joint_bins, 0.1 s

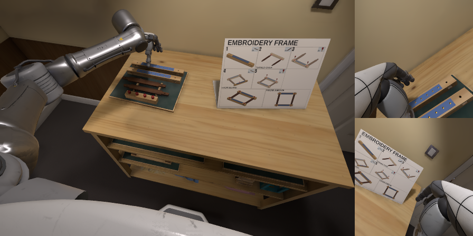R joints 4 129 -18 134 74 -28 61, 508 -443 321, 0 0 -100, 100 0 0, 73, tips 9 -10 133, 17 112 134, 6 47 80, -11 44 71. L joints 50 50 -47 88 49 -59 42, 783 282 138, 2 -11 -99, -100 9 -3, 104, tips 9 10 133, 25 -112 135, 6 -113 135, -11 -113 131. Torso joints 745. Base. Head 13 55. Camera 125 17 632, 56 13 -82, 23 -97 0

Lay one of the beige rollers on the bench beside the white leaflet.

137 121 126 128 131 118 123 181 128 128 128 128 128 128 128 128 128 128 128 128 128 128 128 128 129 128 128 255 128 128 128 128 128 128 128 128 128 128 128 128 127 128 128 128 128 128
